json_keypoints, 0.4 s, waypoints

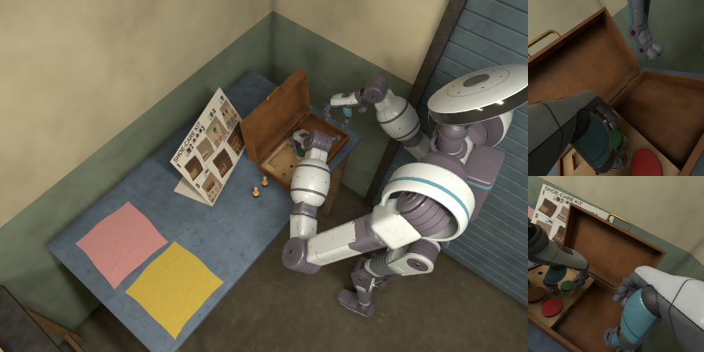R 471 -258 166, 1 15 -99, 100 -1 1, 56, tips 21 20 153, 30 96 155, 6 96 154. L 538 -98 68, 1 0 -100, -89 45 0, 47, tips 21 -23 153, 30 -90 155, 5 -91 155. Base. Camera 103 888 1608, 28 -44 -85, -84 -54 0
{"right": {"points": [470.0, -276.1, 284.1, 433.1, -257.4, 165.3, 508.7, -258.4, 165.7], "thumb": [21.1, 20.0, 153.3], "index": [29.8, 95.8, 154.6], "middle": [5.7, 96.2, 154.3]}, "left": {"points": [537.1, -98.0, 188.2, 507.7, -82.9, 68.0, 567.7, -113.0, 68.3], "thumb": [21.2, -23.2, 153.4], "index": [29.6, -90.3, 154.7], "middle": [5.3, -91.2, 154.9]}, "base": [0.0, 0.0, 0.000]}

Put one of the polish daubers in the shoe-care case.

{"right": {"points": [470.0, -276.1, 284.2, 433.3, -257.4, 165.4, 508.5, -258.4, 165.7], "thumb": [21.0, 20.0, 153.3], "index": [29.7, 96.0, 154.6], "middle": [5.8, 96.1, 154.4]}, "left": {"points": [538.1, -97.9, 197.1, 507.7, -82.2, 77.0, 569.8, -113.4, 77.3], "index": [29.6, -92.9, 154.7], "middle": [5.3, -93.2, 154.9]}}
